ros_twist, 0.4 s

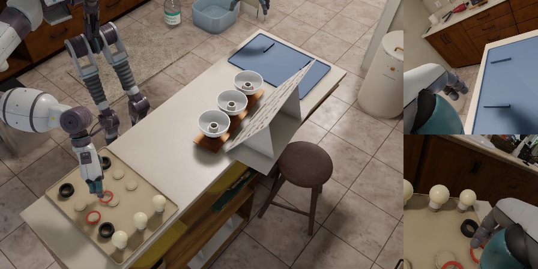R 765 -400 94, 5 3 -100, 89 -46 3, 36, tips 21 19 153, 22 96 155, 9 54 93. L 382 613 194, 0 0 -100, -71 -71 0, 119, tips 22 22 148, 30 -138 149, 6 -138 150. Camera 1557 -551 1267, -50 38 -78, 60 80 0

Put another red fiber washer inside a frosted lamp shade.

right_twist: {linear: {x: -0.001, y: -0.001, z: -0.001}, angular: {x: 0.01, y: 0.02, z: -0.67}}
right_gripper: {position: 0.036}
right_thumb: {thumb_x: 0.000, thumb_y: 0.000, thumb_z: 0.000}
right_index: {index_x: 0.000, index_y: 0.000, index_z: 0.000}
right_middle: {middle_x: 0.000, middle_y: 0.000, middle_z: 0.000}
left_twist: {linear: {x: 0.000, y: 0.000, z: 0.000}, angular: {x: 0.00, y: 0.00, z: 0.00}}
left_gripper: {position: 0.119}
left_thumb: {thumb_x: 0.000, thumb_y: 0.000, thumb_z: 0.000}
left_index: {index_x: 0.000, index_y: 0.000, index_z: 0.000}
left_middle: {middle_x: 0.000, middle_y: 0.000, middle_z: 0.000}
